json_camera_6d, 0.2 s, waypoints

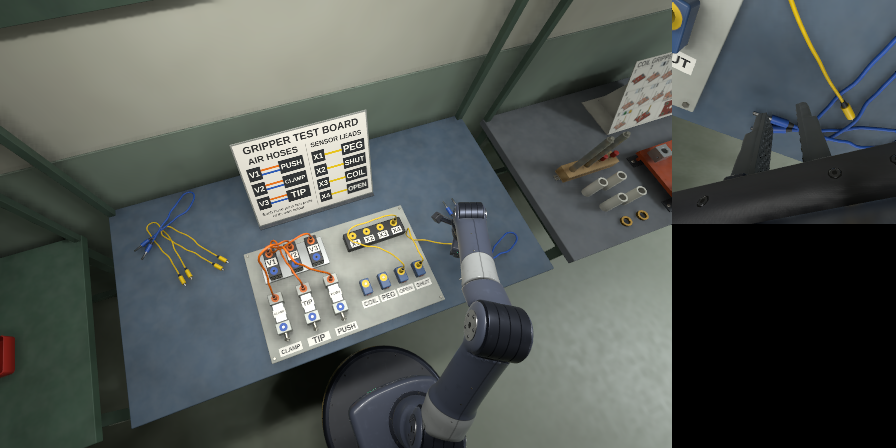R 386 81 1049, 19 46 87, 34 -86 38, 25. Base. Camera 1086, 3 -39 -92
{"arm": {"position": [0.386, 0.081, 1.049], "rotation": [-0.922, -0.218, 0.318, 0.336, -0.861, 0.382], "gripper": 0.025}, "base": [0.000, 0.000, 0.000]}

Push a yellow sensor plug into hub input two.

{"arm": {"position": [0.405, 0.068, 1.059], "rotation": [-0.895, -0.008, 0.446, 0.202, -0.898, 0.391], "gripper": 0.025}, "base": [0.000, 0.000, 0.000]}
